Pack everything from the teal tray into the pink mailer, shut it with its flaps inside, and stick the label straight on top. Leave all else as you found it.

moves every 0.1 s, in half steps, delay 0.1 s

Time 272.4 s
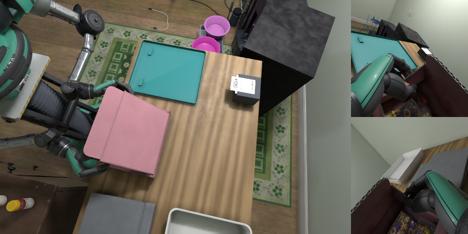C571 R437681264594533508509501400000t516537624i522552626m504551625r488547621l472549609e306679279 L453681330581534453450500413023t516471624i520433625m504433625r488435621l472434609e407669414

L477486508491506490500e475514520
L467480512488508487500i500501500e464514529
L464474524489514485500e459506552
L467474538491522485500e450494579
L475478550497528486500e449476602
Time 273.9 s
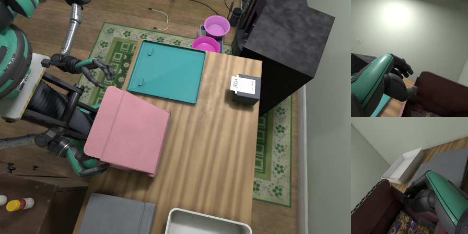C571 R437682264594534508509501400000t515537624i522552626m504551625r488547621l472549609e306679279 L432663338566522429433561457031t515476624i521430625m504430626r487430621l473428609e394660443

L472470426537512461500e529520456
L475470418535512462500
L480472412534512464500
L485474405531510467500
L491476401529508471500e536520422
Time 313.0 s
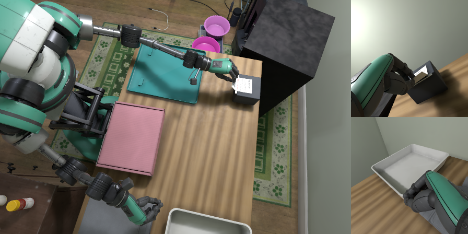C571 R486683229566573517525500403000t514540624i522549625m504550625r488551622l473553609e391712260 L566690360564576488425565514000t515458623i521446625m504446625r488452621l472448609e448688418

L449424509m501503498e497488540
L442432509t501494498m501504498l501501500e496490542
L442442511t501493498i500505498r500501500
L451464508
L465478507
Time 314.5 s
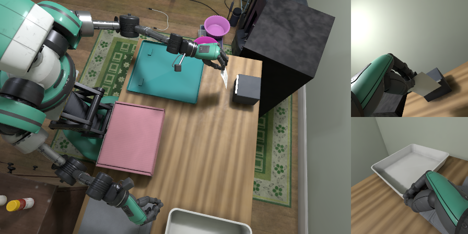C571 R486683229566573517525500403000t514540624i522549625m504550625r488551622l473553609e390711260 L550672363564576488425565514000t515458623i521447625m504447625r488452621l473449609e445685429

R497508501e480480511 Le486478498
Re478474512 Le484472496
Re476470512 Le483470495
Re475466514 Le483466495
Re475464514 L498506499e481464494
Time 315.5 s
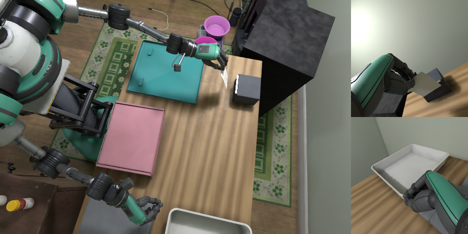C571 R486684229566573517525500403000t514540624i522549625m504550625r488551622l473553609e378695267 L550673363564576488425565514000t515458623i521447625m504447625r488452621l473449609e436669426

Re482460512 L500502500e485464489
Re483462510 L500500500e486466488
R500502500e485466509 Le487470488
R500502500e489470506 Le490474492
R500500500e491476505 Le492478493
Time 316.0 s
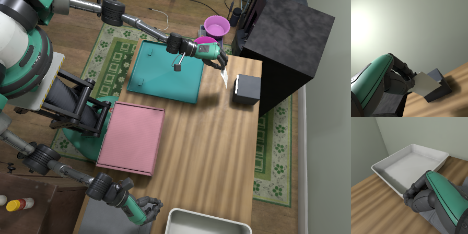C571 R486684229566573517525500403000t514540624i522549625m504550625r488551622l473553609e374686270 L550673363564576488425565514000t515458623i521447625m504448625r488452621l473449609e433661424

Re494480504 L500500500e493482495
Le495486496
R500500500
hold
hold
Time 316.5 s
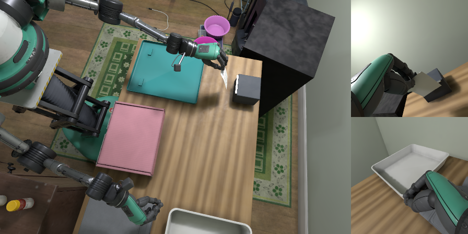C571 R486684229566573517525500403000t514540624i522549625m504550625r488551622l473553609e373683270 L550673363564576488425565514000t515458623i521447625m504448625r488452621l473449609e432658422

R500498500 L490498492
L479498483
L459498468
L443498455
L425500439m500505497
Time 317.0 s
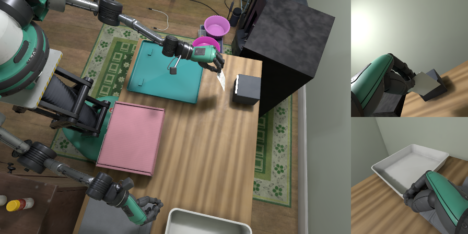C571 R486684229566573517525500403000t514540624i522549625m504550625r488551622l473553609e373683270 L543672357564576488425565514000t515458623i521447625m504448625r488452621l473449609e430662423

L416500431
L411500427499500497500e483526489
L411500427
L409500426
L409500426
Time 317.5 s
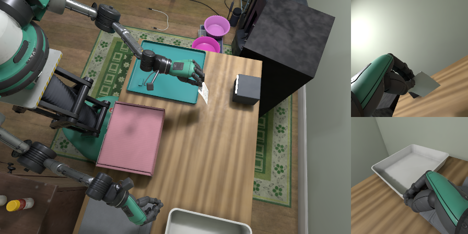C571 R486684229566573517525500403000t514540624i522549625m504550625r488551622l473553609e373683270 L518672338565575488426566513000t515458623i521447625m504448624r488452621l473449609e425669419

L411500427
L411500427e488518461
L411500427e488516456
L411498427501500498500e487514452
L411500427e483516446
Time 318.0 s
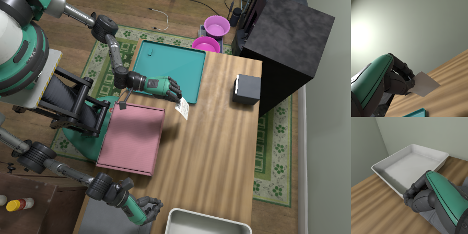C571 R486684229566573517525500403000t514540624i522549625m504550625r488551622l473553609e373683270 L498672321565575488426566514000t515458623i521447625m504448624r488452621l473449609e421675409

L411500427e482514443
L411502427500500500500e481510440
L410500429e480506438
L411502433e477506441
L410506439498500499500e484498448
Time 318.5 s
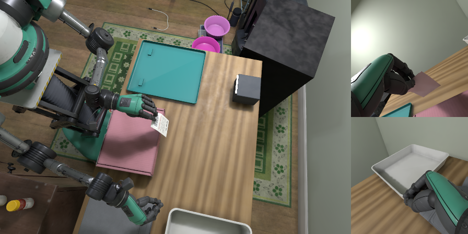C571 R486684229566573517525500403000t514540624i522549625m504550625r488551622l473553609e373683270 L473672301565575489426566513000t515458623i521447625m504448624r488452621l473449609e416677394

L417510455e502486464
L430512471e515478478
L449514488e515482489
L467512497e510490496
L482508501e504496500
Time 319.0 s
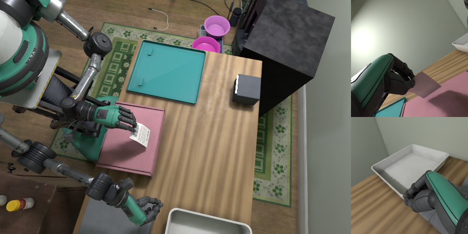C571 R486684229566573517525500403000t514540624i522549625m504550625r488551622l473553609e373683270 L459674296566574488427567513000t515458623i521447625m504448624r488452621l473449609e417674389

hold
L500502500
hold
hold
L496506500e504496500
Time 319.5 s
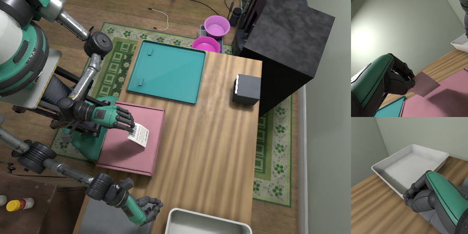C571 R486684229566573517525500403000t514540624i522549625m504550625r488551622l473553609e373683270 L459674296566574488427567513000t515458623i521447625m504448624r488452621l473449609e417674389

L492512499e509492499
L487522499e512490498
L483528499502500501500e503496499
R499502502 L478532500e494504500
R496500505500496500500 L476530501501500503500t500493498e489508500
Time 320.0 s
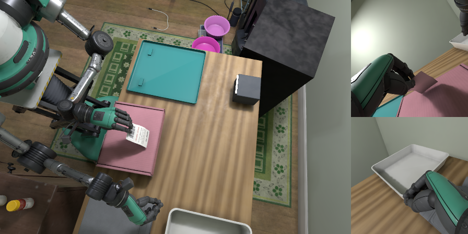C571 R486684229566573517525500403000t514540624i522549625m504550625r488551622l473553609e373683270 L455680296566575489427567513000t515459624i521447625m504448624r488452621l473449609e418673389

R489500515500488500500 L480528502
R484500524500482500500 L483522504500500504500
R479500537500472500500 L488516504
R475498546500466500500 L491512501
R471498551500462500500 L494512500
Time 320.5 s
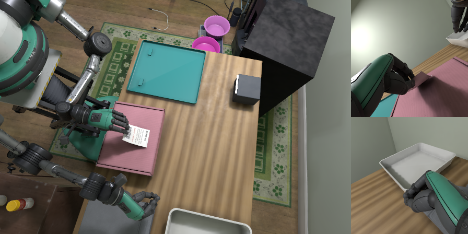C571 R482683237562573529542500409000t514540624i522549625m504550625r488551622l473553609e367685268 L451684297564576489425565514000t515459624i521447625m504448624r488452621l473449609e416675390

R470498552500460500500 L496510500499500502500
R471498551500460500500 L495510502
R472498551500460500500 L495510502501500503500
R472496551502462501500 L495510502
R472498553502462501500 L495510502e489510500
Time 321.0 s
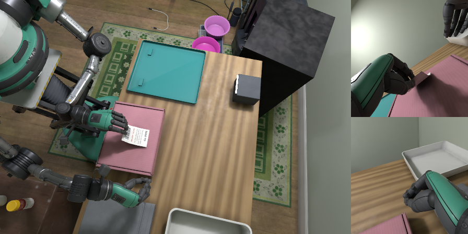C571 R473682252547573549572500431000t514540624i522549625m504550625r488551622l473553609e358685265 L450686297563577489424564514000t515459624i521447625m504448624r488452621l473449609e415676390

R472498551500462500500 L493512501499500502500
R472500551500462500500 L493514501
R478500554500470500500 L494516500501500503500
R482506553502478501500 L493524501502500505500
R489510554502488501500 L491530501501500507500
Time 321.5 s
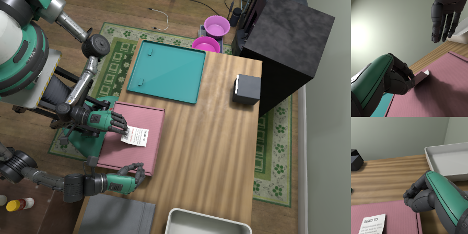C571 R467682265534573559587500451000t514540624i522549625m504550625r488551622l473553609e354684263 L448690297561579490423562514000t515459624i521447625m504448624r488452621l473449609e413679390

R493512549 L490532503501500507500
R497510538 L493528501
R498508525 L495520502500500504500
hold
R500504504
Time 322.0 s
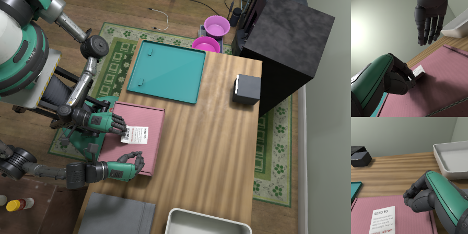C571 R466683273532573560588500452000t514540624i522549625m504550625r488551622l473553609e353686266 L446695297558581490420558515000t516460624i521447625m504449623r488452621l473449609e411680391

hold
Lt499492497m500502499r500502499
hold
L500504500500502500500
L499504502500506500500
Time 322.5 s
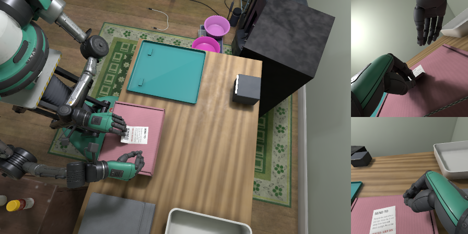C571 R466683273532573560588500452000t514540624i522549625m504550625r488551622l473553609e353686266 L446695297558581490420558515000t515460624i521447625m504449623r487452621l473449609e411680391

L501502503500510500500
L501502503500516500500
L501502503498518499500
L501504503498516499500
L499502502500510500500
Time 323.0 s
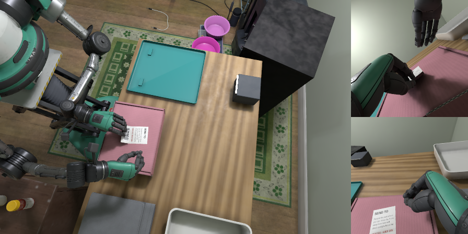C571 R466683273532573560588500452000t514540624i522549625m504550625r488551622l473553609e353686266 L446695297556581483423559524000t516460624i521447625m504450623r488453621l473449609e413680397

hold
L500502500
hold
Lt498492497i499506498m501500500
hold
hold
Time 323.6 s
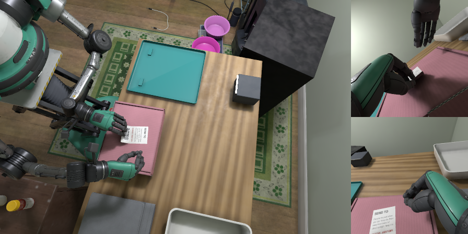C571 R466683273532573560588500452000t514540624i522549625m504550625r488551622l473553609e353686266 L446695297556581482423559526000t515460624i521446625m504450623r488453621l473449609e413680397

L502494501498500499500
L506484500499500497500e513490501
L509472499498502495500
L510466497496502494500r500499500
Ri500501500 L510470497496500494500
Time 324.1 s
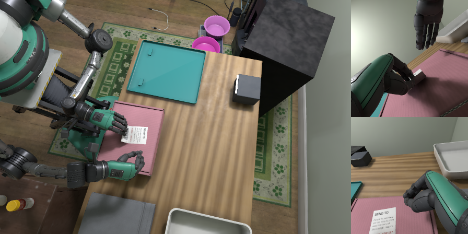C571 R466683273532573560588500452000t514540624i522549625m504550625r488551622l473553609e353686266 L448691297558579481425561525000t515459624i520446625m505449623r488454621l473449609e416678398

L507478499
L505490498
L501496498
hold
hold
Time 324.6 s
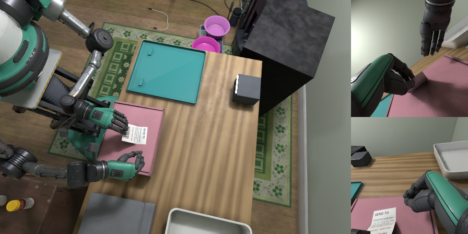C571 R466683273532573560588500452000t514540624i521548625m504550625r488551622l473553609e353686266 L449687297559578480426563524000t514459624i520446625m505449623r488452621l473449609e416678397

hold
hold
hold
hold
L504498500
Ri500502500 L512494498
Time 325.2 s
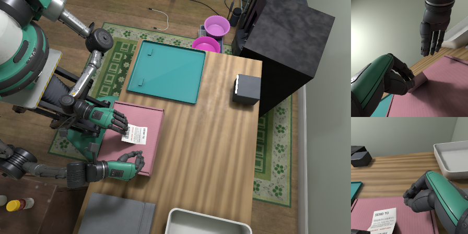C571 R466683273532573560588500452000t514540624i521548625m504550625r488551622l473553609e353686266 L449687297559578480426563524000t514459624i520446625m505449623r488452621l473449609e416678397

L522488498
L531484498
Ri501502500 L536480497501502498500
L532478496503502497500t500492497m499501500e520480499
L528478496503502497500
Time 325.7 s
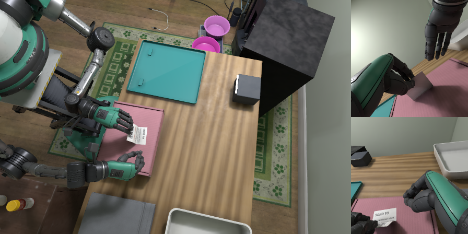C571 R466683273532573560588500452000t514540624i522548625m504550625r488551622l473553609e353686266 L457682296560578481427563526000t515460624i520446625m504449624r488452621l473449609e419675397

Ri500502500 L522474498503502497500
Ri500502500 L520476499505504498500
Ri500502500 L518474499506504496500
L513474499509506493500
R500502500 L503474497512508492500
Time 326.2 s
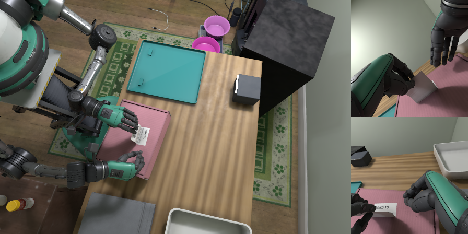C571 R466683273532573560588500452000t514540624i521548625m504550625r488551622l473553609e353686266 L462676296561577482429564531000t515460624i520447625m504448624r488452621l473449609e423671397

L490480498515510491500
L477488497517510490500
L475496498515508491500
L477500499511506494500
L485502500
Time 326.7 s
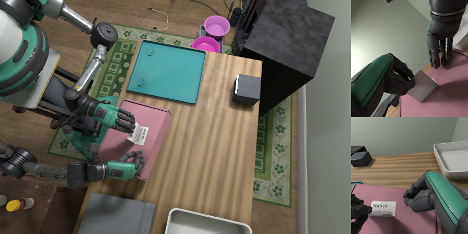C571 R466683273532573560588500452000t514540624i521548625m504550625r488551622l473553609e353686266 L458673295566574487437564544000t515460624i520447625m504449624r488452621l473449609e424669396

hold
hold
hold
hold
hold
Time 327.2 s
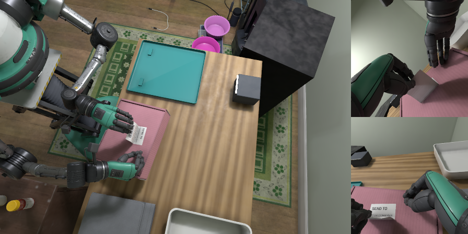C571 R466683273532573560588500452000t514540624i521548625m504550625r488551621l473553609e353686266 L457673295566574488437563545000t516460624i520446625m504449624r488452621l473449609e424669396

hold
hold
L500504500t498492498i500507498
L501510498e504496500
L503518499
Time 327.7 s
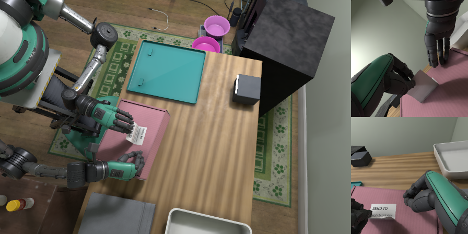C571 R466683273532573560588500452000t514540624i521548625m504550625r488551622l473553609e353686266 L457674295566574488437563545000t516461624i521447625m504449624r488452621l473449609e424669396

L505524498t497490496l500501500
L506530500
L504530500
L503526499
L501524498
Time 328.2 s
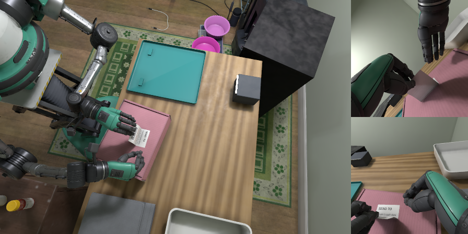C571 R466683273532573560588500452000t514540624i521548625m504550625r488551622l473553609e353686266 L459681295566574488437563545000t515460624i521447626m504449624r488452621l473450609e423671397

L500522500
L500520500
L500516500
L500512500
hold
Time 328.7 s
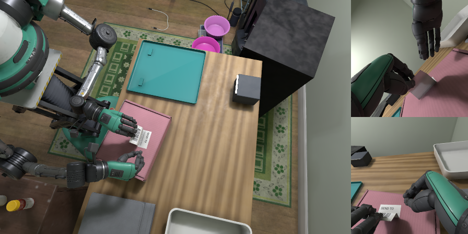C571 R466683273532573560588500452000t514540624i521548625m504550625r488551622l473553609e353686266 L459685294566574487437564545000t515459624i521447626m504449624r488452621l473450609e422672397

L502504501
hold
hold
Ri501502500
L497504501500502500500t499491497i499508497
L492506503502506501500
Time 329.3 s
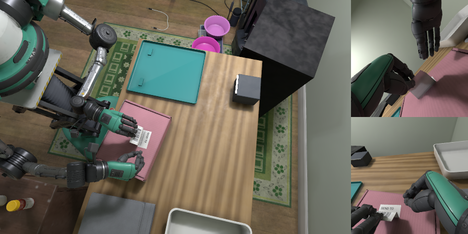C571 R466683273532573560588500452000t514540624i522548625m504550625r488551622l473553609e353686266 L459685294566574487437564545000t515459624i521447626m504449624r488452621l473450609e422672397

R499504502500504500500 L487510505501510503500
R497504507500510500500 L482516508502512505500e506498522
R498508516500518500500 L479520509502510505500e505500519
R496510524498524499500 L477522508504506506500e499502513
R499514539500524500500 L479528509503502508500e494508508
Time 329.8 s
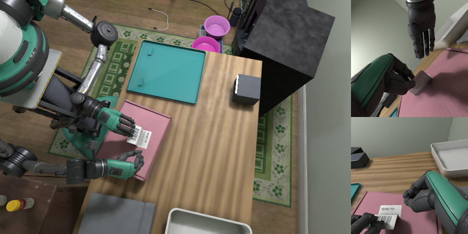C571 R466685276539573556582500443000t514540624i522548625m504550625r488551622l473553609e351689270 L454688296562576483439561551000t516461624i520446626m504449624r488452621l473450609e423672402

R507512552500520500500 L482532508503500508500e491508505
R515520569500512500500 L485536505503500508500t497488496e492510503
R522524578i500502500 L491536505503500508500t500485495i500507497e492508503
R523530576 L497530503503500508500
R521530565 Lt500490496
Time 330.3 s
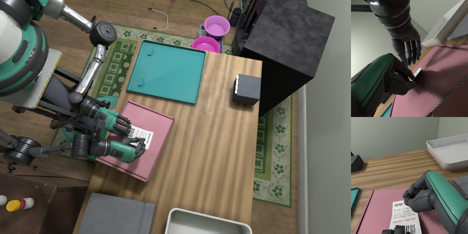C571 R470689292544573552576500435000t514540624i522548625m504550625r488551622l473553609e353693281 L451695297558580484436556552000t516459624i520445626m504450623r488452621l473450609e421674403

R514530545i500502500 L496506500t500490496i500508497m500501500
R508528523 Lt500490497i500510497
R501522507
R499518502 Li500509497
R499514502
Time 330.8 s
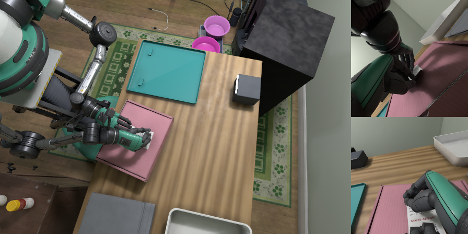C571 R472694298543574552577501436000t514540624i522548625m504550625r488551622l473553609e354694284 L450696298557580484436556552000t516460625i521445626m504450624r488452621l473450609e421675403

hold
hold
hold
hold
hold
L500500500500500500500
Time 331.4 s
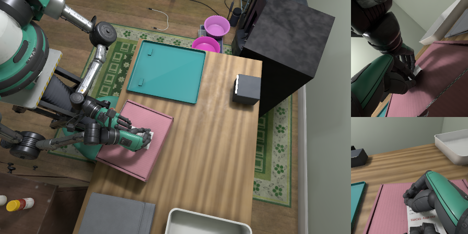C571 R472695298542574553577501436000t514540624i522548625m504550625r488551622l473553609e354694284 L450696298558580484436556552000t516460625i521445626m504450624r488452621l473450609e421675403

hold
hold
hold
L500500500500500500500
hold
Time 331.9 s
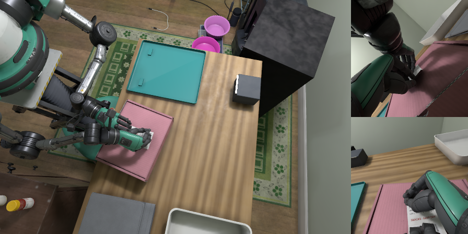C571 R472695298543574552577501436000t514540624i522548625m504550625r488551622l473553609e353694284 L450696298558579483437558552000t517460625i521445626m504450624r488452621l473450609e420675404

hold
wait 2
Lt499495498i500504498
L499500497503498503500t499500500i500501500
L500500496t500501500i500499500m500499500r500499500l500499500
L500498496503500503500t500502500i500498500m500498500r500498500l500498500
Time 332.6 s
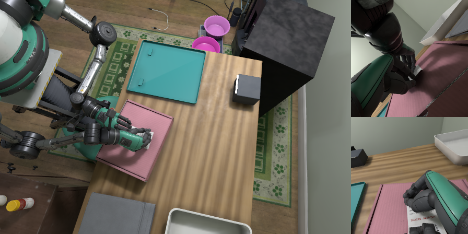C571 R472695298542574553577501437000t514540624i522548625m504550625r488551622l473553609e353694284 L450696298558580484436557552000t516462625i521444626m504450624r488452621l473450609e420675404

Ri501502500 Lt500502500i500497500m500497500r500497500l500497500
L501498498t500502500i500497500m500496500r500496500l500496500
Lt500508500i500492500m500491501r500489500l500491500
R499506502 Lt499511499i500490499m500489501r500491500l500487500
Lt498512499i500491499r500490501
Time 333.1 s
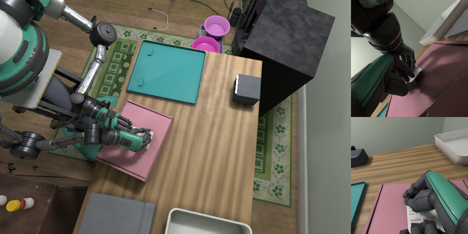C571 R472695298542574553577501437000t514540624i522548625m504550625r488551622l473553609e354694284 L450696297557580484436556552014t517467624i521437626m504440624r488442621l473440609e421675404

Lt498510499i499494499m500495501r500493501l500493500
Lt498509500
Lt498508501
Li500499500r500499500
Ri500502500 L498498499i501500500
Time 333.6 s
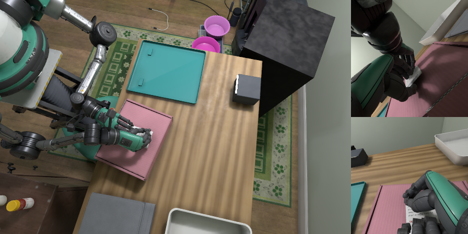C571 R472694298542574553577502437000t514540624i522548625m504550625r488551622l473553609e354693283 L450696297557580484436556552023t515472623i520432625m504435625r488435622l473433609e421675403

L496498500501498503500t498506502
L493498501i501501501
R499510502i500502500 L488498504497496503500t499505502
R499510502 L482496508495494502500i500501501
R499510502 L479496515492492503500t501503501
